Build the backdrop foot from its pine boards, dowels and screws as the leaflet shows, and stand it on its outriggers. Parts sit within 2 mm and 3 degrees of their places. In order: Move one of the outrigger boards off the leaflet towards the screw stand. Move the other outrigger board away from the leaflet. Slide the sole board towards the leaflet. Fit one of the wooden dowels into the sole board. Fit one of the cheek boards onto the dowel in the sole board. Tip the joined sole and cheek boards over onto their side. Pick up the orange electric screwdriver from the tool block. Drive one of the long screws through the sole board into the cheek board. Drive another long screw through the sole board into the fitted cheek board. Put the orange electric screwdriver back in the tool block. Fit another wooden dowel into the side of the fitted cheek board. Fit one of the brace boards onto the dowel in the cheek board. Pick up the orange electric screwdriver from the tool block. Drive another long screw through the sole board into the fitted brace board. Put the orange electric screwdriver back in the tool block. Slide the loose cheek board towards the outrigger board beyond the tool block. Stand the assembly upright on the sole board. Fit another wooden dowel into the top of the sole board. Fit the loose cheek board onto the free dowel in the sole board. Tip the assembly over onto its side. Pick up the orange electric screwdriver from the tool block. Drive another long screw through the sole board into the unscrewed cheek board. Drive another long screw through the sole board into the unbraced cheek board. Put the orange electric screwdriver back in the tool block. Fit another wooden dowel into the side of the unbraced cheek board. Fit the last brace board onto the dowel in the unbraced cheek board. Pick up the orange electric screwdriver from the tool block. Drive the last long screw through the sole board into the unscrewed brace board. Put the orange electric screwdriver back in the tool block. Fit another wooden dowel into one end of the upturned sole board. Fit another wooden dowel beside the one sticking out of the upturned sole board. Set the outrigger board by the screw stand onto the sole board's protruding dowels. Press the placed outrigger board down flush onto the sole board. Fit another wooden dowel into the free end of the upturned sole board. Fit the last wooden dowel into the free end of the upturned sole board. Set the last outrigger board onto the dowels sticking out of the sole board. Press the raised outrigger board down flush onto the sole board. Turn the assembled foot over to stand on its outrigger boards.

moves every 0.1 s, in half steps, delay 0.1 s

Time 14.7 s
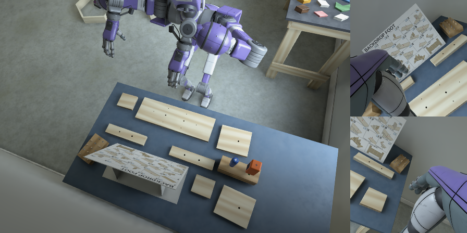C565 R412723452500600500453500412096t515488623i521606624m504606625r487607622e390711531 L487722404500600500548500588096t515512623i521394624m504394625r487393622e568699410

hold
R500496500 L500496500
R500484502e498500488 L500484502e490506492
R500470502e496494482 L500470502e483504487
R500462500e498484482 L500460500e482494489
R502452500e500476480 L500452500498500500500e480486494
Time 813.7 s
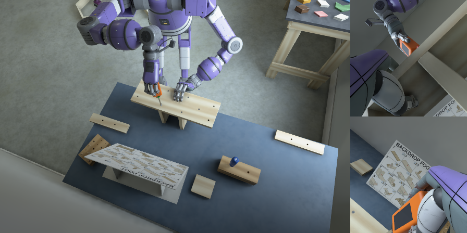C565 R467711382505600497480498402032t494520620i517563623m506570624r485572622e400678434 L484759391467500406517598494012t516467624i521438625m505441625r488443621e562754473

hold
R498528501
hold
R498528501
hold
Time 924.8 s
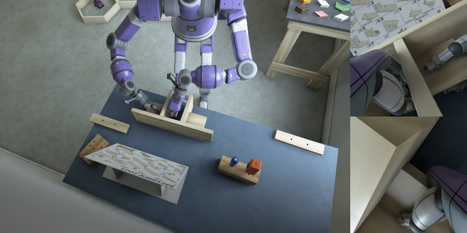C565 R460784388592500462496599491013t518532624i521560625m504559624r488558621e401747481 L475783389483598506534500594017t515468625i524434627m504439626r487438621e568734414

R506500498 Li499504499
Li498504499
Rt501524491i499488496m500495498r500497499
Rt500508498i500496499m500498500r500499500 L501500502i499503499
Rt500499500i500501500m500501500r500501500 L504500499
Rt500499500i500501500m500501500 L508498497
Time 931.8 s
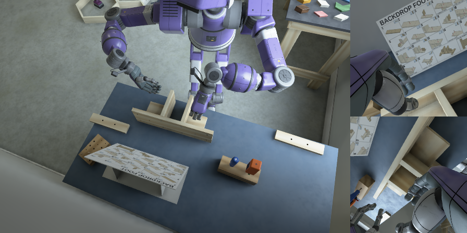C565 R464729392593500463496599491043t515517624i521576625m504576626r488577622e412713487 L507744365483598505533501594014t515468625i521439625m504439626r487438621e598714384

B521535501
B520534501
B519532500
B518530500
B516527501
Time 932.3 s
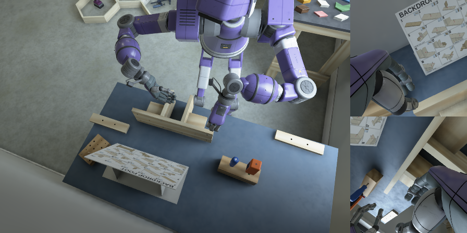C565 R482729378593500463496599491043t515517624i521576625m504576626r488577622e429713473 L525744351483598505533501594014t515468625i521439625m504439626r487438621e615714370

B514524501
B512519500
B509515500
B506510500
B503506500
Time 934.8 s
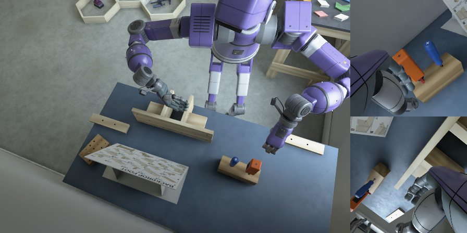C565 R495729368593500463496599491043t515517624i521576625m504576626r488577622e442713463 L584746325499600500553500585014t515468625i521439625m504439626r487438621e664708378

hold
hold
hold
Re502510499
Re506528498
Re509538496
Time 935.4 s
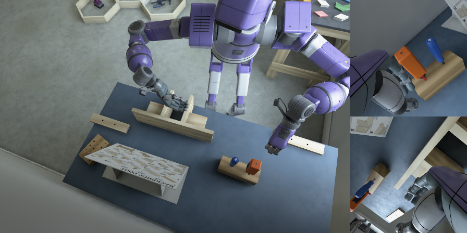C565 R495729368593500463496599491043t515517624i521576625m504576626r488577622e442714463 L585746325500600500553500585014t515468625i521439625m504439626r487438621e665708379

Re513546494
Re515548490
Re517550486
Re515544487
hold
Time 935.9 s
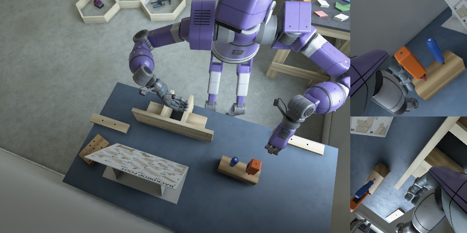C565 R495729368593500463496599491043t515517624i521576625m504576626r488577622e446728460 L585746325500600500553500585014t515468625i521439625m504439626r487438621e665708379

hold
hold
hold
R510500490497496507500t500496500i500505500m500505499r500504500
R521500478495490513500t500490500i500510500m500510499r500510500
R529500471494486519500t500488500i500513500m500513500r500512500
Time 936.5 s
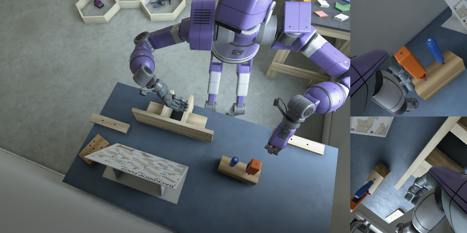C565 R496729367594503465493599489048t515515624i521578625m504578625r488579622e444725457 L585746325500600500553500585014t515468625i521439625m504439626r487438621e665708379

R532500469492486520500t500491500e477442455
R532500469492486520500e482448452
R532502469493486522500m500501500e492478445
R533502467491486523500
R539500461491484526500
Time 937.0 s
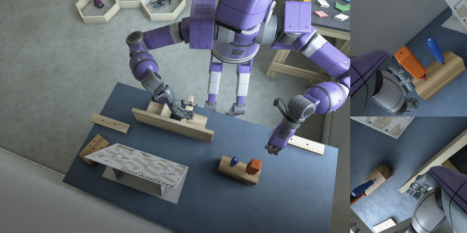C565 R504730360596518476478596482070t515505624i521589625m504590625r488589622e441715446 L585746325500600500553500585014t515468625i521439625m504439626r487438621e665708379

R542500459491482526500
R552498452487480531500
R564498442485474539500
R571498434483472543500
R576500434482470544500
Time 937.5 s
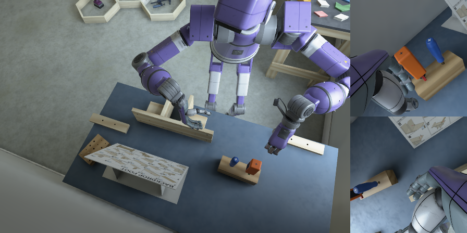C565 R517732348590543492457583466070t515505624i521590625m504589625r488590622e449724418 L585746325500600500553500585014t515468625i521439625m504439626r487438621e665708379

R574500438483470543500
R575500436483470543500
R574502438483472543500
R575502436482470544500
R577502435482470544500
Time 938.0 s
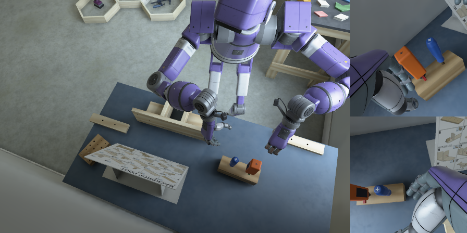C565 R538733328561579506441550437070t515505624i521590625m504589625r488590622e476716383 L585746325500600500553500585014t515468625i521439625m504439626r487438621e665708379

R575504439483472543500
R578504440483470543500e594452450
R578506440482470541500e591442460
R573506440483472538500
R571506441484472540500
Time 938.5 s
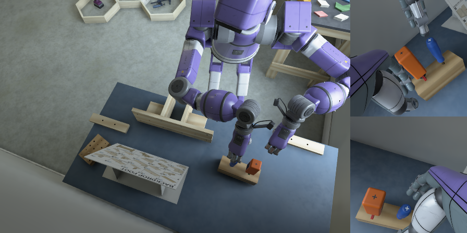C565 R556735313526596505447519417070t515505624i521590625m504589625r488590622e496705372 L585746325500600500553500585014t515468625i521439625m504439626r487438621e665708379

R559506455487478531500
R543506468490484521500e558478497
R520504484495490511500e528484498
R505502494e507494500
hold
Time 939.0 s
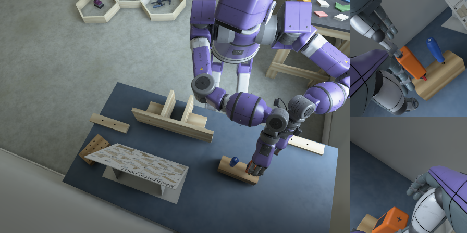C565 R568736302499600498461498408070t515505624i521590625m504589625r488590622e516697369 L585746325500600500553500585014t515468625i521439625m504439626r487438621e665708379

hold
hold
hold
R501508502
R501520502497500499500
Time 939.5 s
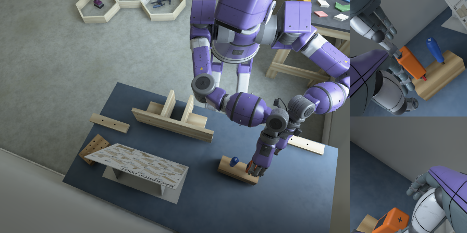C565 R568736302499600498461498408070t515505624i521590625m504589625r488590622e516698369 L585746325500600500553500585014t515468625i521439625m504439626r487438621e665708379

R499534503
R501546504497500499500
R499552503
R498554501
R500552500
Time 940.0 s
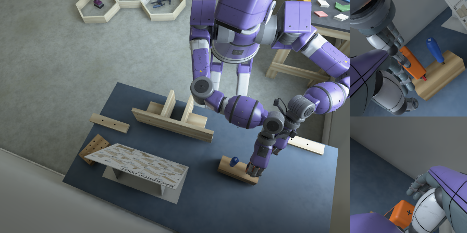C565 R568747303500600496461496408070t515505624i521590625m504589625r488590622e514705369 L585746325500600500553500585014t515468625i521439625m504439626r487438621e665708379

R500548500
R500534500e501512502
R500518500
hold
hold
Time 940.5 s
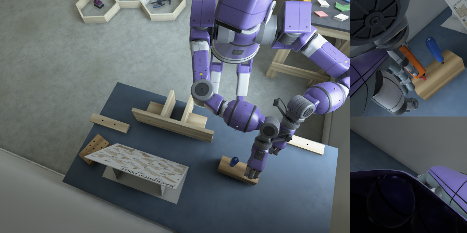C565 R569756303501600497461497408070t515505624i521590625m504589625r488590622e515708370 L585747325500600500553500585014t515468625i521439625m504439626r487438621e665708379

R500506500497500502500
hold
L502496499
R498504501 L512496504
L527496511
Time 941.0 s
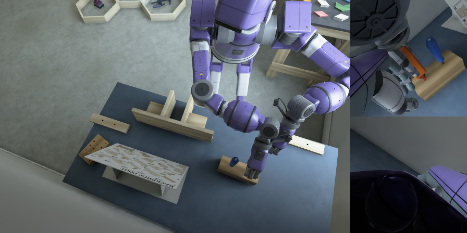C565 R569756302501600497460498408070t515505624i521590625m504589625r488590622e515708370 L585746325500600500553500585014t515468625i521439625m504439626r487438621e666708380

L549496522
L568500529
L575502531
L572502531
L553500524
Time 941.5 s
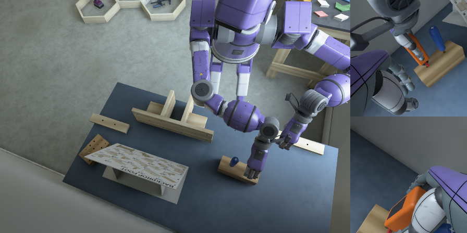C565 R568757303500600496461496408070t515505624i521590625m504589625r488590622e515709370 L599746330500600500553500585014t515468625i521439625m504439626r487438621e676705391

L535500515
L516502506
hold
L500500500
hold
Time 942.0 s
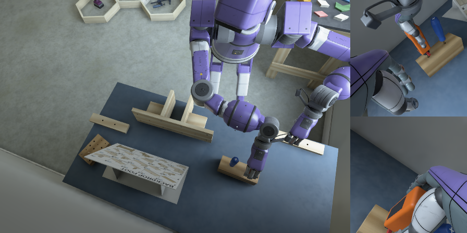C565 R568757303500600496461496408070t515505624i521590625m504589625r488590622e515708370 L608746334500600500553500585014t515468625i521439625m504439626r487438621e681703399

hold
R500502500
R501506497501500502500
R501508497
R500506500499498503500
hold
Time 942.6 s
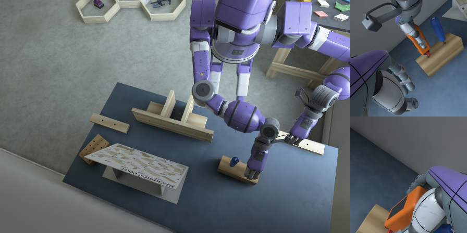C565 R568758302498600496462496408070t515505624i521590625m504589625r488590622e515709370 L608746334500600500553500585014t515468625i521439625m504439626r487438621e681703399

hold
hold
Rt500507500i500494500m500495500r500495500
hold
Ri500494500m500495500r500495500
Rt500505500i500494500m500495500r500495500
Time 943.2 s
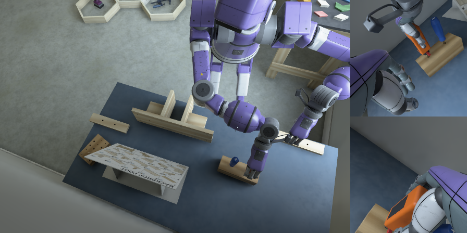C565 R568758302498600496462495408059t515510624i521584625m504585625r488585622e515709370 L608746334500600500553500585014t515468625i521439625m504439626r487438621e681703399

Rt500504500i500494500m500495500r500495500
Rt500504500i500495500m500495500r500495500
Rt500504500i500495500m500495500r500495500
Rt500504500i500495500m500495500r500495500
Rt500504500i500496500m500495500r500495500
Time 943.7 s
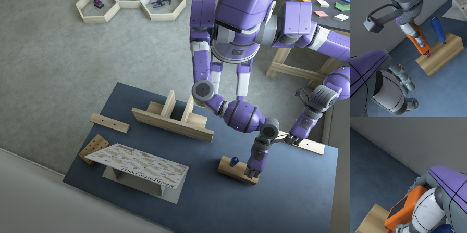C565 R568758302498600496462495408044t515517624i521575625m504577625r488577622e515709370 L608746334500600500553500585014t515468625i521439625m504439626r487438621e681703399

Rt500504500i500496500m500495500r500495500
Ri500496500m500495500r500495500
Rt500499500i500501500m500495500r500495500
Rt501519496i499490498m500495498r500496500
Rt504540486i499479494m500489496
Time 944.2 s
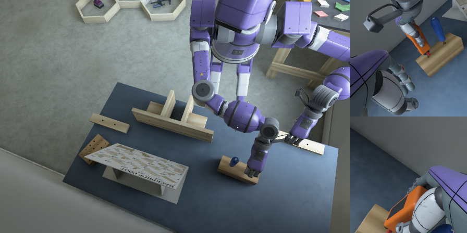C565 R568758302498600496462495408040t515518624i521573625m504572626r488570622e515709370 L608746334500600500553500585014t515468625i521439625m504439626r487438621e681703399

Rt506553474i499470489m501484494r500492498
Rm501484494r500491497
Rt506551474i500467488m501481493
Rt505551474r501492498
Rr501494499
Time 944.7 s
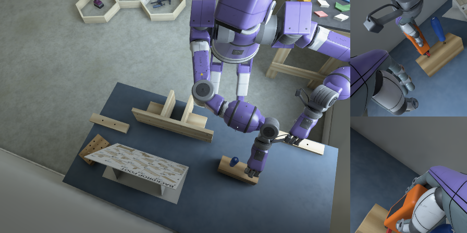C565 R568758302498600496462495408035t516522624i529570625m506573625r487564620e515709370 L608746334500600500553500585014t515468625i521439625m504439626r487438621e681703399

Rt509552472i488472489m498479492r500497500
hold
R500498500t515552472m497477492r500500501
R500488500t515552473i492470488r500503501
R500474500i493468487r500506502
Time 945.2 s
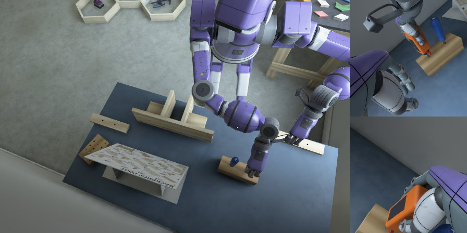C565 R568757302498600496462495408035t514523624i525572626m504574626r487560620e515709370 L608746334500600500553500585014t515468625i521439625m504439626r487438621e681703399

R500452500
R498434501t508550473i497464485
R499426503
R501430502e502458496
R501448502t504549474
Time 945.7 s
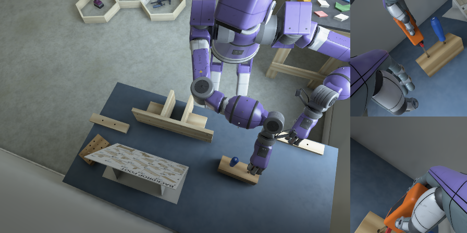C565 R568743303499600496462495408035t519524624i522574626m502573626r487559620e515703369 L608746334500600500553500585014t515468625i521439625m504439626r487438621e681703399

R500466500
R500482500
hold
hold
Rt503549474r500502500
Rr500503500
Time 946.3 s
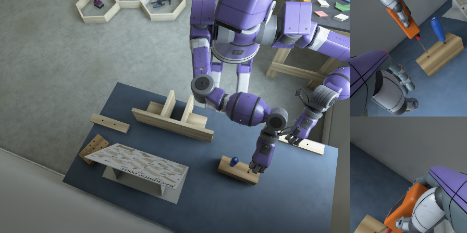C565 R568737303498600496462495408035t519524624i522574626m502573626r487559620e515698369 L608746334500600500553500585014t515468625i521439625m504439626r487438621e681703399

Rt504549474r500504500
Rr500506501
Rr501508502
Rr501509503
hold
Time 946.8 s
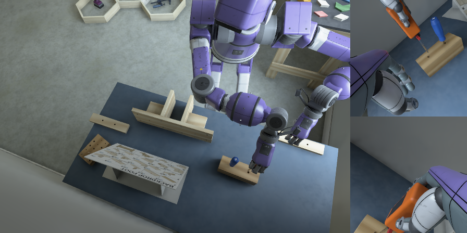C565 R568737303498600496462495408035t518524624i522574626m502574626r488560619e515698369 L608746334500600500553500585014t515468625i521439625m504439626r487438621e681703399

hold
hold
R489494488
R478492474
R461488454
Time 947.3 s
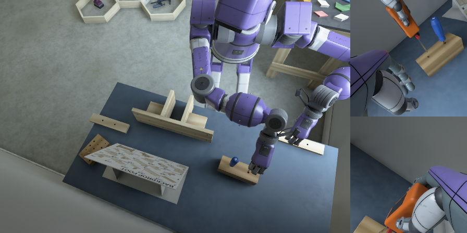C565 R566736300498600496462495408035t518524624i522574626m502574626r488560619e515698369 L608746334500600500553500585014t515468625i521439625m504439626r487438621e681703399

R447484437
R437480436
R428478448
R420474472e457482500
R409470492
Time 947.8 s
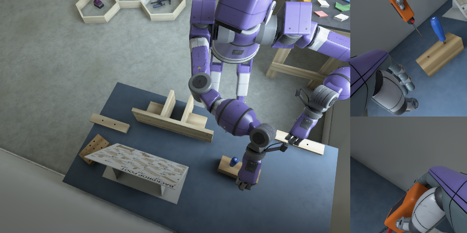C565 R550732286498600496462496408035t518524624i522574626m502574626r488560619e513695369 L608746334500600500553500585014t515468625i521439625m504439626r487438621e681703399

R407470510
R409470523r500501501
R423474543
R440478561r499502502
R451480574r500504502e419496534
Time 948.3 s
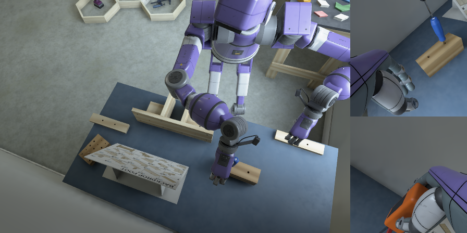C565 R526724295498600495462495408035t518524624i522574626m502573626r487559619e486694375 L608746334500600500553500585014t515468625i521439625m504439626r487438621e681703399

R459484579r500505502e425494539
R472488562r501507501e447496532
R482492541
R494498519
Rr500501500
